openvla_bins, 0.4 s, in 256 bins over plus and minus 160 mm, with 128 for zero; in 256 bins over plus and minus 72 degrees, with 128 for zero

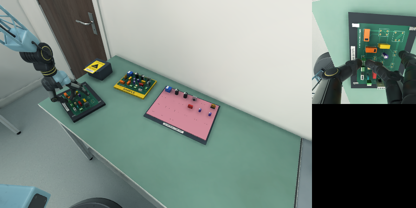R -470 -28 845, 2 63 77, 74 -53 41, 6, tips 0 -16 176, 30 95 176, 0 13 178, -30 94 177. Camera 674, 1 -66 -75

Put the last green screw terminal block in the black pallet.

127 130 130 128 128 128 0 128 128 128 128 128 128 128 128 128 128 128 128
